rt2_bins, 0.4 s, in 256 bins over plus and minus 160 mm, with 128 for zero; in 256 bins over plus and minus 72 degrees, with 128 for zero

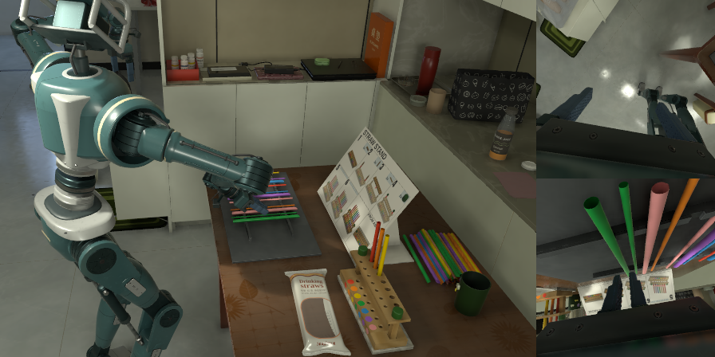R 454 -269 822, 66 -39 -65, 51 86 -1, 14. L 353 441 1096, 0 0 -100, 0 -100 0, 110. Base. Camera -463 -1267 1766, 58 63 -52, 75 -66 4

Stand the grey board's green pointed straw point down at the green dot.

0 128 128 127 127 128 128 223 128 128 128 128 128 128 0 128 128 128
